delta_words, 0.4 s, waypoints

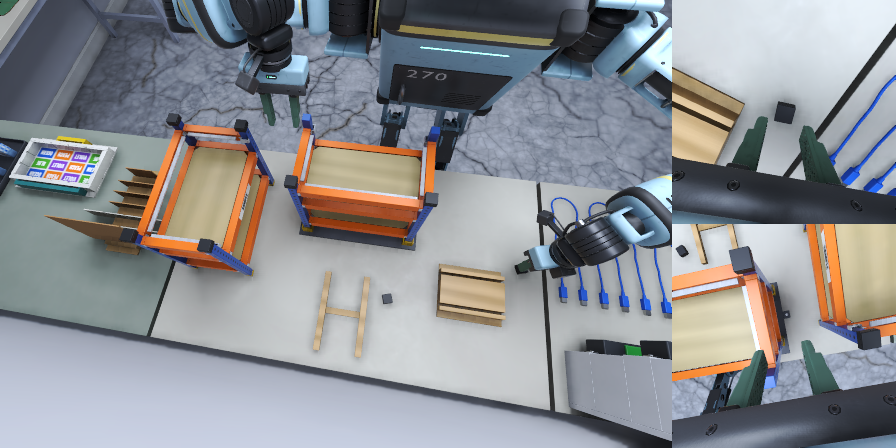R -130 504 410, -4 98 -20, -99 -2 12, 39. L 453 775 162, -1 100 0, 99 1 12, 37. Base. Camera 834, -4 94 34, 100 5 0

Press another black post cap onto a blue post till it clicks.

R right 0 L down 6 tipaway 0 B500500500
